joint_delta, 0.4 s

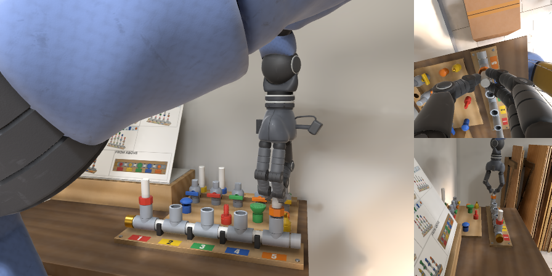R joints 131 46 -124 127 -72 20 -12, 613 -258 960, 1 0 -100, -100 4 -1, 5, tips 0 -14 176, 15 14 177, -15 13 177. Torso joints 568. Camera -35 -471 1168, 85 51 -14, 51 -86 -1

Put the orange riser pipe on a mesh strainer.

R486508519502484495949495t500518492i500486495m500488496
